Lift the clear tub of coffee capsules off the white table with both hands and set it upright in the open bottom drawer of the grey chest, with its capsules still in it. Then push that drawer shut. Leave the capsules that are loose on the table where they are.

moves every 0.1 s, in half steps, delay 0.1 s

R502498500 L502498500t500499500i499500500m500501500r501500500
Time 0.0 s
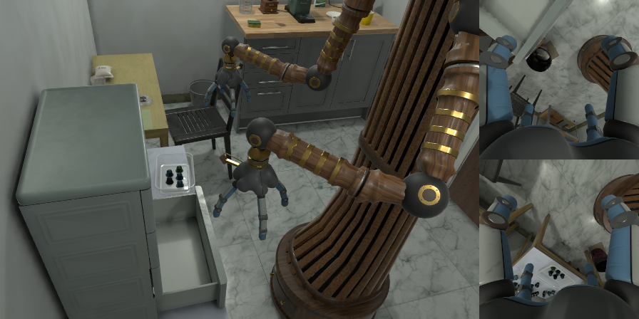C540 R507737644500600500526500404195t500390679i609500679m500609679r391500679e600674597 L529711445500600500473500596196t500610679i610500679m500390679r390500679e624647403

R499500496500498500500t500506500i494500500m500494500r506500500 L499500504t500494500i494500500m500506500r506500500
R491502490500496502500t500512500i489500500m500489500r511500500 L494502509500504502500t500488500i488500500m500512500r512500500
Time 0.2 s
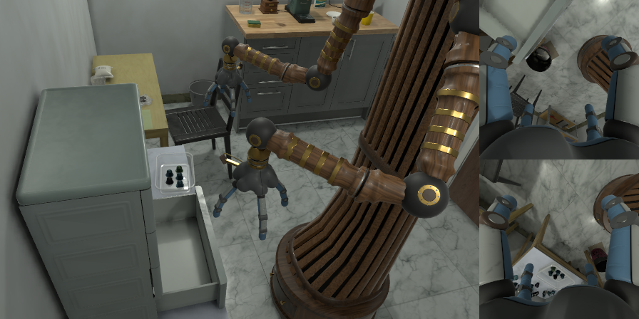C540 R507737644500600500527500404195t500392679i608500679m500608679r392500679e600674597 L528711445500600500473500596196t500608679i608500679m500392679r392500679e623647403

R479506480499494504500t500511500i489500500m500489500r511500500 L484506522499508504500t500489500i488500500m500512500r512500500
R467510468499490508500t500509500i489500500m500489500r511500500 L472510536497510506500t500491500i489500500m500511500r511500500
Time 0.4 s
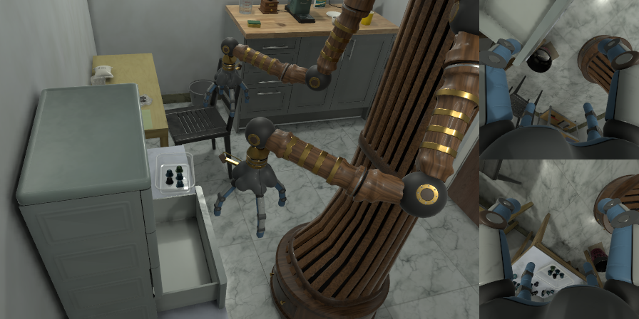C540 R504738642499600500529500404178t500401679i599500679m500599679r401500679e599674597 L527712447499600500476500597178t500599679i599500679m500401679r401500679e622647404

R453514456500484510500t500506500i489500500m500489500r511500500 L459516550497512508500t500494500i489500500m500511500r511500500e452496519
R440518444500480512500t500505500i489500500m500489500r511500500 L451520561497516508500t500495500i489500500m500511500r511500500e444494521
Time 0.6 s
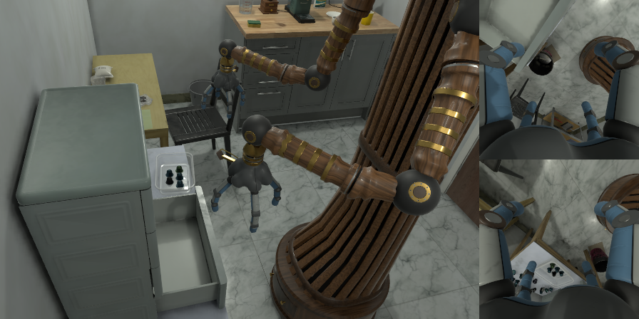C540 R499740637495600500535501406168t500405679i593500679m500593679r407500679e598674596 L522714453497600499481501598168t500594679i593500679m500407679r407500679e617647406

R435518439500478512500t500505500i489500500m500489500r511500500 L447520564496520510500t500495500i489500500m500511500r511500500e441494529
R435518439500478512500t500507500i489500500m500489500r511500500 L447520566496520510500t500493500i489500500m500511500r511500500e444494531
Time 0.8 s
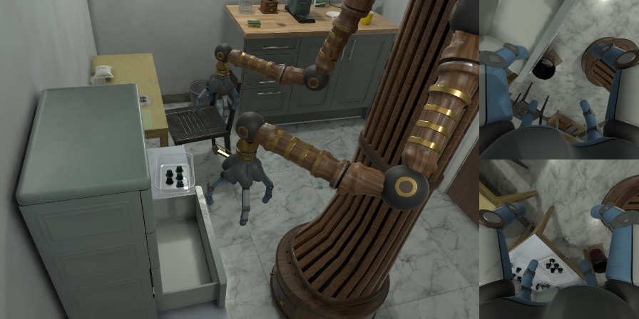C540 R491742630491600499542503410158t500408679i586500679m500586679r414500679e596674596 L515716460494600497488502599157t500591679i586500679m500414679r414500679e610646409

R435518439498478514500t500508500i489500500m500489500r511500500 L451518561498518510500t500492500i489500500m500511500r511500500e450494530
R437520439498480514500t500508500i489500500m500489500r511500500 L461516552498514510500t500491500i489500500m500511500r512500500e459496528
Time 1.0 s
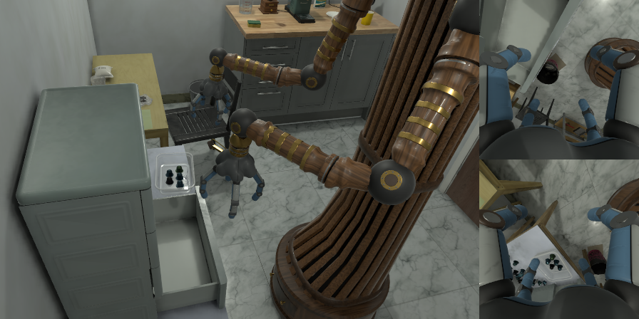C540 R483745623487599498550504413147t500413679i580500679m500580679r420500679e593673595 L509719467491600497495503600146t500586679i579500679m500421679r421500679e604646412

R442516444498482514500t500508500i489500500m500489500r511500500 L474510536499510508500t500491500i488500500m500512500r512500500e470496519
R453512452498484512500t500509500i489500500m500489500r511500500 L484506522499508506500t500491500i488500500m500512500r512500500
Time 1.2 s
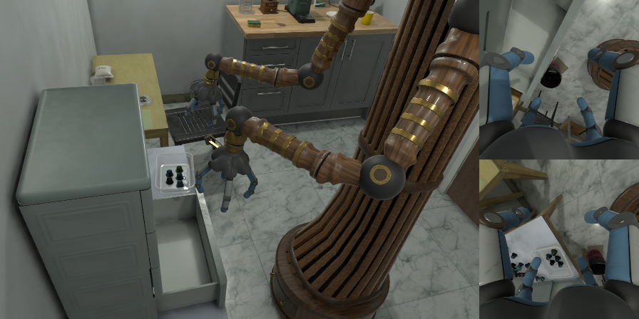C540 R476747617483598496556506417135t500418679i573500679m500573679r427500679e590672595 L506720471488599496499504600134t500581679i572500679m500428679r428500679e600645415

R465508464501488508500t500509500i488500500m500488500r512500500 L492502511t500491500i488500500m500512500r512500500
R478502476501492506500t500509500i488500500m500488500r512500500 Lt500491500i488500500m500512500r512500500
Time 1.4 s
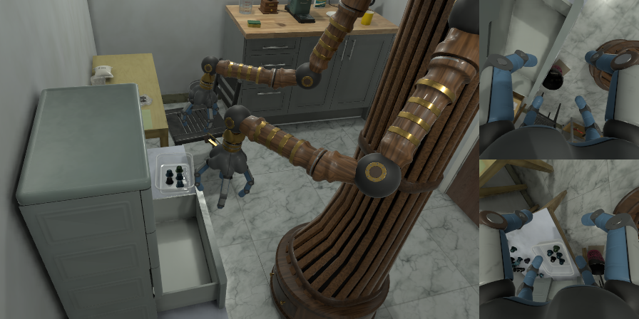C540 R471748613481598495560508420123t500424679i567500679m500567679r433500679e588671595 L505721473487599496501504600121t500575679i565500679m500435679r435500679e599645416

R492500489499496504500t500509500i488500500m500488500r512500500 Lt500490500i488500500m500512500r512500500
R500500498t500511500i487500500m500487500r513500500 Lt500488500i488500500m500512500r512500500
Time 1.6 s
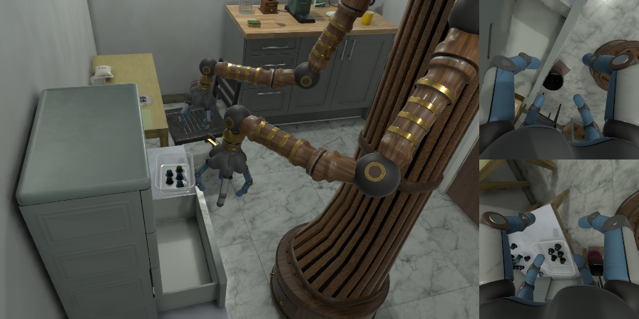C540 R470748611479598495561509421110t500430679i559500679m500559679r441500679e587671594 L504721473487599496501504600108t500569679i558500679m500442679r442500679e600645416

Rt500512500i488500500m500488500r512500500 Lt500488500i494500500m500506500r506500500
R502498500t500512500i494500500m500494500r506500500 L502498500t500488500i495500500m500505500r505500500
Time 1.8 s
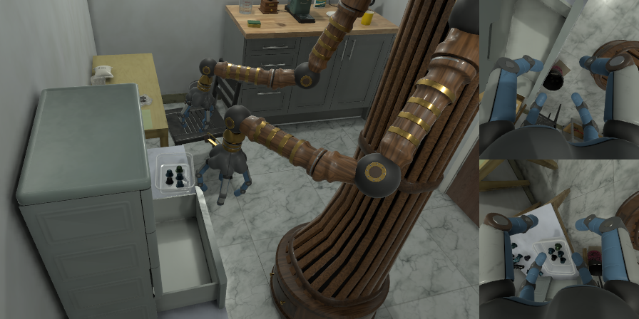C540 R470748611479598495561509421095t500437679i552500679m500552679r448500679e587671594 L505720473487599497501504600094t500561679i552500679m500448679r448500679e600645416

Rt500513500i495500500m500495500r505500500 Lt500496500
Rt500505499i498500499m500498499r502500499 Lt500494498i488500497m500512497r512500497
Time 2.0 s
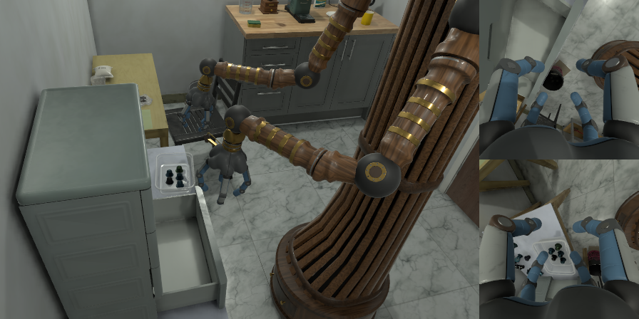C540 R470748611479598495561509421085t500445679i549500679m500549679r451500679e587671595 L504720473487599497501504600087t500556679i551500679m500449679r450500679e600645416

Rt500506498i488500497m500488497r512500497 Lt500497500i499500500m500501500r501500500
R504496499t500503500i499500500m500499500r501500500 L504498499t500495499i496500499m500504499r504500499
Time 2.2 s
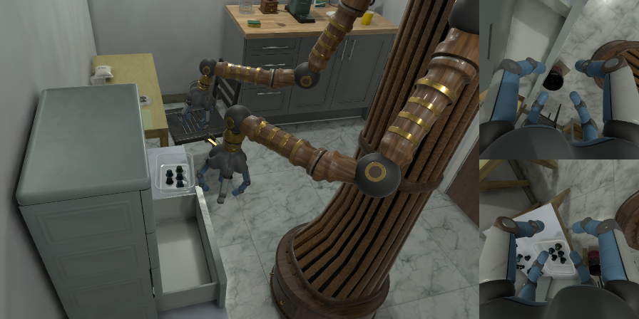C540 R470748611479598495561509421078t500448678i546500678m500546678r454500678e587671595 L504720473487599497501504600079t500553678i545500678m500455678r455500678e600645416

Rt500504499i495500499m500495499r505500499 Lt500490498i490500497m500510497r510500497
Rt500511497i489500496m500489496r511500496 L504498499t500497501i503500501m500497501r496500501
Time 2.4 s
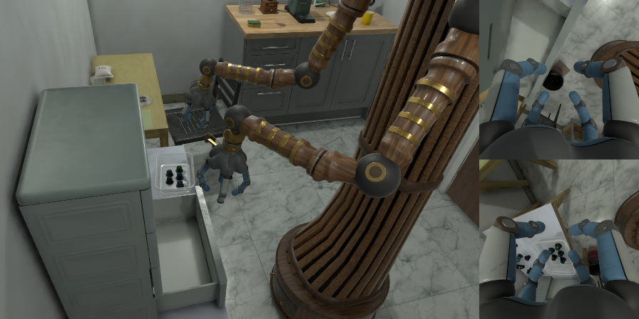C540 R470748611479598495561509421073t500451678i544500678m500544678r456500678e587671594 L505720473487599497501504600074t500550678i544500678m500456678r456500677e600645416

Rt500502501i504500501m500504501r496500501 Lt500500501
Li509500502m500491502r491500502
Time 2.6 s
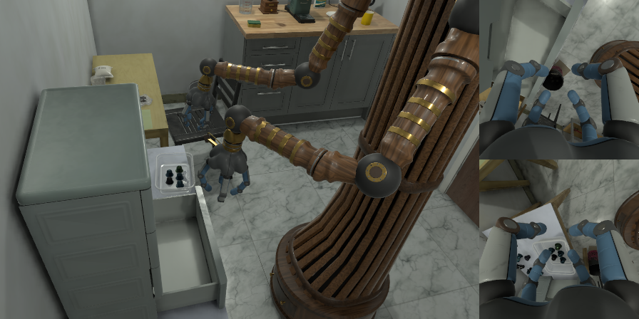C540 R470748611479598495561509421061t500457677i538500676m500538676r462500676e587671594 L505720473487599497501504600074t500548679i546500678m500454678r454500678e600645416

Rt500496502
hold
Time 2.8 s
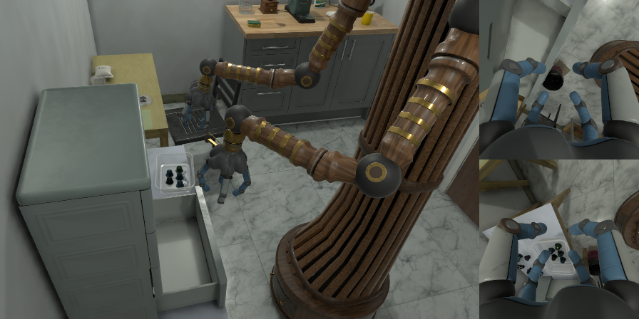C540 R470748611479598495561509421073t500453679i546500679m500546679r454500679e587671594 L505720473487599497501504600079t500549679i549500679m500451679r451500679e600645416

Ri501500500m500501500r499500500e496504501 L502496498e496502499
Re496510499 Le494506497
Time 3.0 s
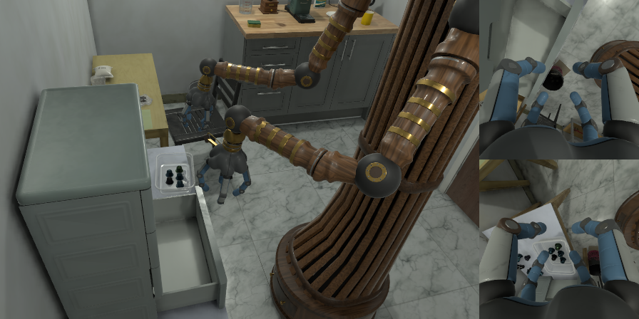C540 R470748611479598495561509421075t500453679i547500679m500547679r453500679e587672595 L505720473487599497501504600080t500550679i550500679m500450679r451500679e600646415

Re496516499 Le494510497
R502496498e496518501 Le492512497
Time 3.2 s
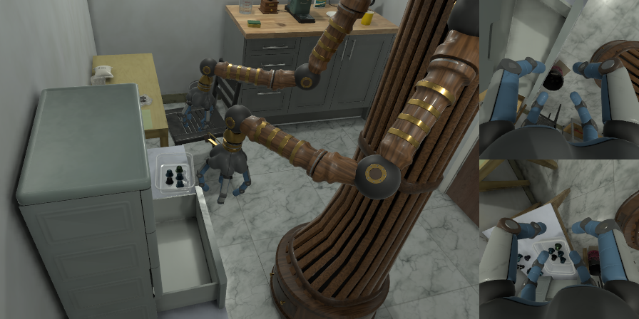C540 R470748611479598495561509421075t500453679i547500679m500547679r453500679e588674594 L505720473487599497501504600080t500550679i550500679m500450679r450500679e600647415

Re494522501 Le492514497
R502496500e494524499 Le493518495
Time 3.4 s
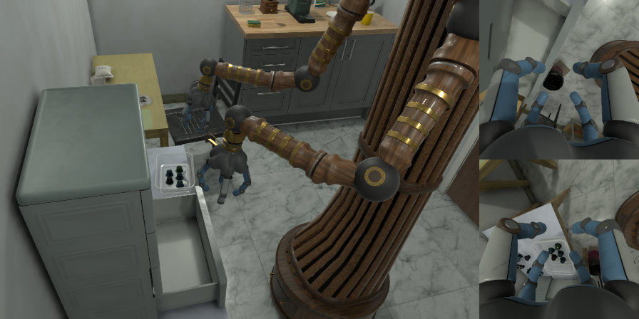C540 R470748611479598495561509421075t500453679i547500679m500547679r453500679e588676594 L505720473487599497501504600080t500550679i550500679m500450679r450500679e599649414

Re494528499 Le491520494
Re494530501 Le491522494
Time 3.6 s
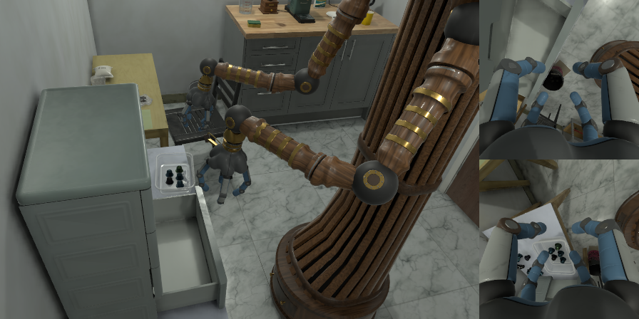C540 R470748611479598495561509421075t500453679i547500679m500547679r453500679e588680594 L505720473487599497501504600080t500550679i550500679m500450679r450500679e599651413

Re492532501 Le489524494
Re492536501 Le489524494
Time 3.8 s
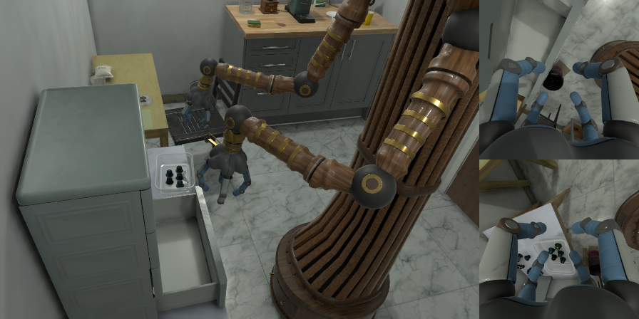C540 R470748611479598495561509421075t500453679i547500679m500547679r453500679e588683594 L505720473487599497501504600080t500550679i550500679m500450679r450500679e598654413

Re490536500 Le487526494
Re490536500 L502496500e487526494
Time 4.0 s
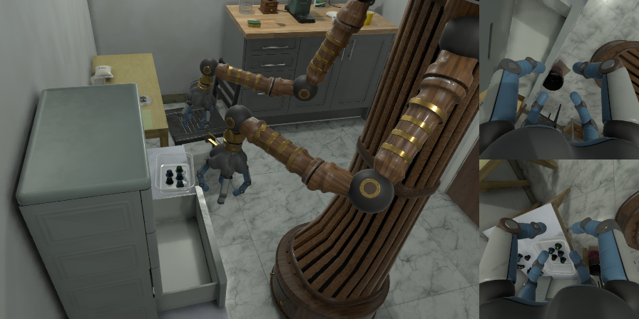C540 R470748611479598495561509421075t500453679i547500679m500547679r453500679e587688594 L505720473487599497501504600080t500550679i550500679m500450679r450500679e597657412

Re489536502 Le487526494
Re488536502 Le487526496
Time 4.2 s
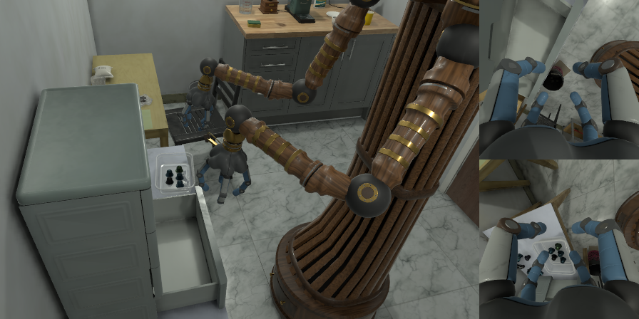C540 R470748611479598495561509421075t500453679i547500679m500547679r453500679e587692594 L505720473487599497501504600080t500550679i550500679m500450679r450500679e596660411

Re488536502 Le487526496
Re488536502 Le487526496
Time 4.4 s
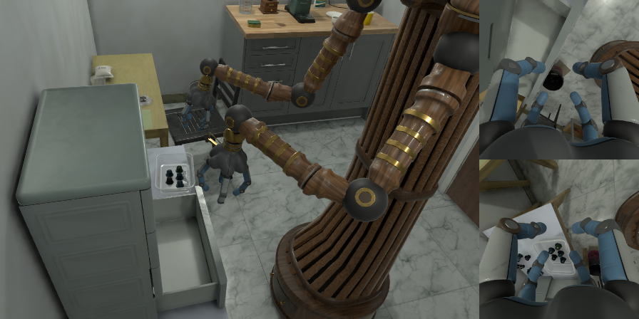C540 R470748611479598495561509421075t500453679i547500679m500547679r453500679e587694595 L505720473487599497501503600080t500550679i550500679m500450679r450500679e596662411

Re486536502 Le487526496
Re486536502 Le487526496
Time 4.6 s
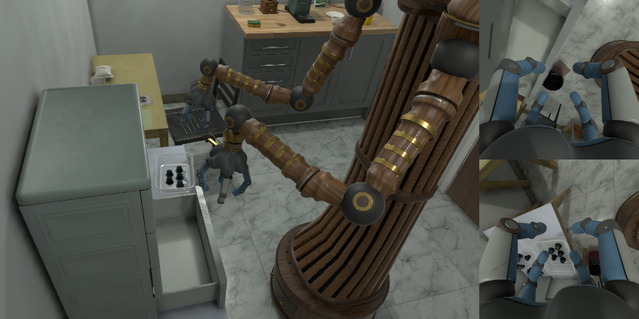C540 R470748611479598495561509421075t500453679i547500679m500547679r453500679e586701595 L505720473487599497501503600080t500550679i550500679m500450679r450500679e594666410

Re484536501 Le487524496
Re484534501 Le485524495
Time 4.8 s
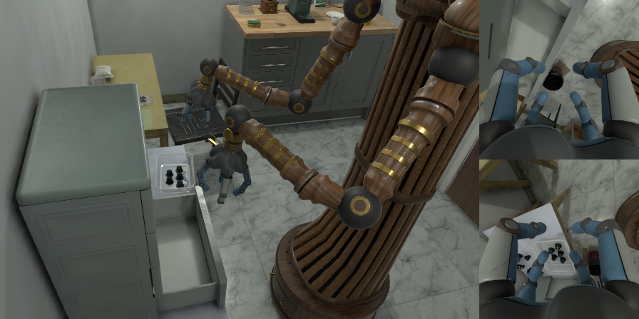C540 R470748611479598495561509421075t500453679i547500679m500547679r453500679e585705595 L505720473486599497501504600080t500550679i550500679m500450679r450500679e593669409

Re484534501 Le487524496
Re484534501 L502500500e487524496
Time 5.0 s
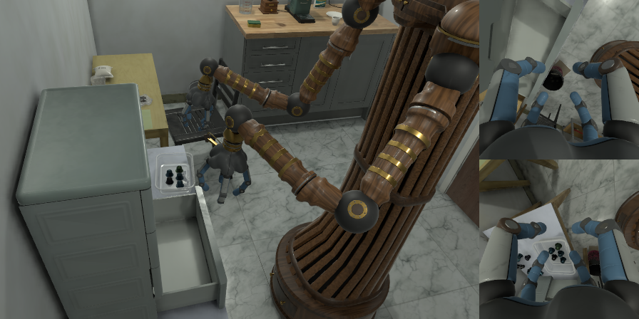C540 R470748611479598495561509421075t500453679i547500679m500547679r453500679e583709595 L505720473487599497501503600080t500550679i550500679m500450679r450500679e591672409

Re483534503 Le485522495
Re483530503 Le487520496
